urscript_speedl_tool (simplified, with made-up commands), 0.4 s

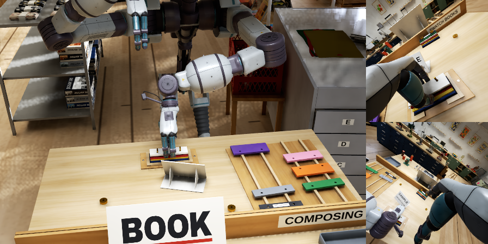R -160 525 1510, 0 100 0, 16 0 -99, 119, tips 21 -14 152, 30 130 154, 6 130 155. L -76 967 1451, 0 100 0, -13 0 99, 40, tips 22 -26 153, 30 -86 155, 5 -87 154. Base. Camera 1022, -1 50 86, 100 2 0

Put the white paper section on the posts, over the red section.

right: speedl(in_tool([0.000, 0.000, 0.000, 0.00, 0.00, 0.00]), a=5)
right: rq_move(0)
right: set_thumb([0.000, 0.000, 0.000])
right: set_index([0.000, 0.000, 0.000])
right: set_middle([0.000, 0.000, 0.000])
left: speedl(in_tool([0.000, 0.000, 0.000, 0.00, 0.00, 0.00]), a=5)
left: rq_move(146)
left: set_thumb([-0.001, 0.016, 0.000])
left: set_index([0.000, -0.018, 0.000])
left: set_middle([0.000, -0.015, 0.000])
set_base([0.000, 0.000, 0.000])
